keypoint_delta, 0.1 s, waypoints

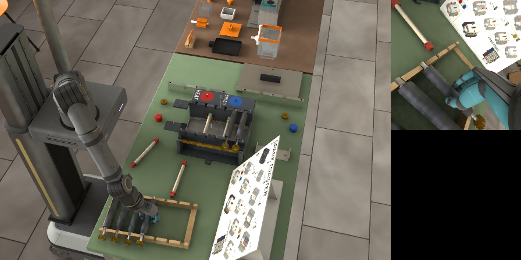R -209 1424 795, -20 98 4, 96 21 -18, 17, tips 12 24 104, 17 53 106, 3 53 106. Base. Camera 1458, -2 77 64, 100 3 0

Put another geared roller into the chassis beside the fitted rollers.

R500447500514503497485497502t501516495i500488496m500494498
